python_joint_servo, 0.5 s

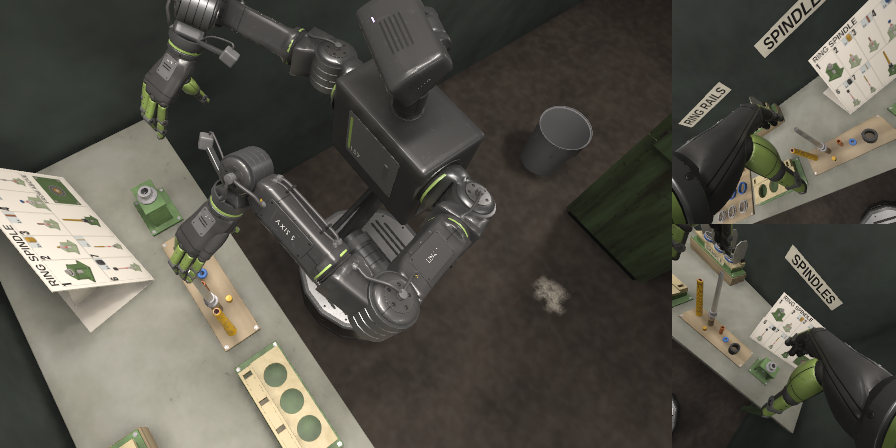R joints 101 65 -52 120 91 -103 44, 389 -266 1201, 0 0 -100, 99 17 0, 95, tips 15 -12 123, 20 106 124, 4 91 124, -13 98 123, -28 101 104. L joints 113 17 -80 94 77 -96 75, 490 -1 1176, 0 0 -100, -100 0 0, 96, tips 15 12 123, 21 -106 124, 4 -106 125, -13 -107 122, -28 -104 102. Torso joints 413. Base. Camera 518 373 2005, -27 -30 -91, -80 59 5
right.servo_j([1.765, 1.133, -0.912, 2.087, 1.592, -1.797, 0.761])
right.gripper.move(0.095)
right.move_thumb(0.015, -0.012, 0.123)
right.move_index(0.020, 0.106, 0.124)
right.move_middle(0.004, 0.091, 0.124)
right.move_ring(-0.013, 0.098, 0.123)
right.move_little(-0.028, 0.101, 0.104)
left.servo_j([1.965, 0.292, -1.399, 1.633, 1.336, -1.681, 1.308])
left.gripper.move(0.096)
left.move_thumb(0.015, 0.012, 0.123)
left.move_index(0.021, -0.106, 0.124)
left.move_middle(0.004, -0.106, 0.125)
left.move_ring(-0.013, -0.107, 0.122)
left.move_little(-0.028, -0.104, 0.102)
torso.move(0.413)
base.move(0.000, 0.000, 0.000)

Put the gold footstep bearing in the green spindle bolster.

right.gripper.move(0.072)
right.move_index(0.015, 0.106, 0.124)
right.move_middle(0.006, 0.043, 0.077)
right.move_ring(-0.010, 0.040, 0.070)
right.move_little(-0.021, 0.039, 0.060)
